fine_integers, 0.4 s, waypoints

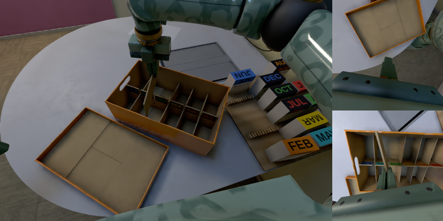R 538 -46 192, 0 -1 -100, -34 -94 1, 3. L 339 325 224, -8 -24 -97, -95 -27 14, 0. Base. Head -11 57. Camera 162 -13 544, 53 -11 -84, -20 -98 0
53760,-4556,19234,30845,-5461,16,284,33880,32542,22400,23216,-17279,1238,0,0,0,0,-1994,10005

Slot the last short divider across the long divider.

53563,-5053,16859,29889,-9279,126,0,33850,32508,22429,23218,-17283,1241,0,-4,2,0,-1991,10005
